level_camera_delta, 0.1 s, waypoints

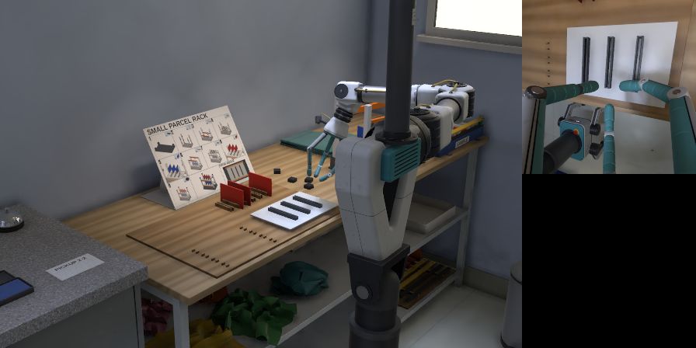R 182 801 2091, -40 91 -15, 85 42 31, 34, tips 0 -24 200, 20 12 199, -20 12 199. Base. Camera 945, 0 36 93, 100 0 0

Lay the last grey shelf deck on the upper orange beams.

R479520500507482486501t500499500i501500500m500500500 B500500500
